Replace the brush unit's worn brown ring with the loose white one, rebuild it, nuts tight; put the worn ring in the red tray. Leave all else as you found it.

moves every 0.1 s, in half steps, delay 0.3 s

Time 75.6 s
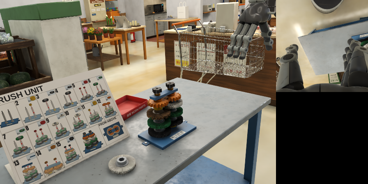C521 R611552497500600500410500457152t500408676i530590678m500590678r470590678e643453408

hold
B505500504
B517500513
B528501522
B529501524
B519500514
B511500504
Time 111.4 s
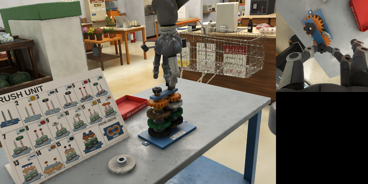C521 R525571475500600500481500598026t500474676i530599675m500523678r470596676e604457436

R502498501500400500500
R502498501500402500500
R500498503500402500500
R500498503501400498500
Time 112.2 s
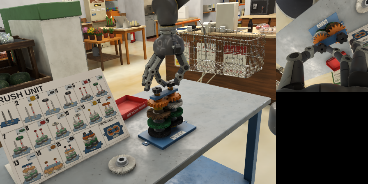C521 R525571475500600500401500485026t500474676i530596676m500523678r470595676e607458441

R500498503500402500500
R499498502500402500500
R499498502500400500500
R499498502500398500500
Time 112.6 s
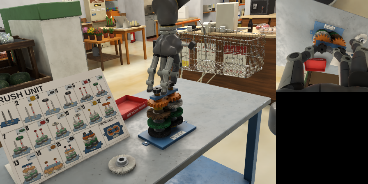C521 R525571475500600500447500415026t500474676i530596676m500523678r470595676e608459444

R499498502500396500500
R500498500502396501500
R500498500502412501500
R500498500500454500500
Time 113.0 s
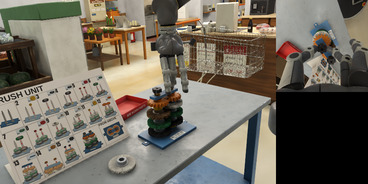C521 R525570475500600500512500401026t500475676i530596676m500524678r470595676e610460448

hold
hold
hold
hold
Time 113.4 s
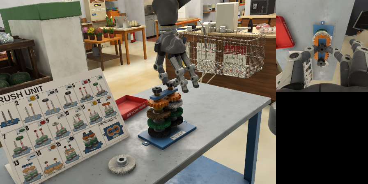C521 R525570475500600500566500425026t500475676i530596676m500524678r470595676e612461451

hold
R499496502
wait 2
Rt500509497i500499500m500485495
Rt500501499i500499500m500497499
Rt500499500i500501500m500501500
Rt500497500i500501500m500502500
Rt500496500m500502500
Rt500494500i500505498m500505499r500505498
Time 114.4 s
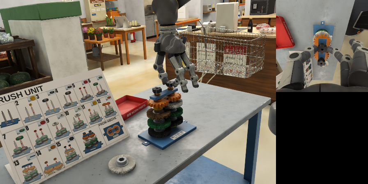C521 R525570476500600500566500425028t500474676i530595676m500525679r470595676e612461451

Ri500516491r500517491
Ri500520488m500503499r500520489
Ri500520487r500519488
Ri500514489r500514489
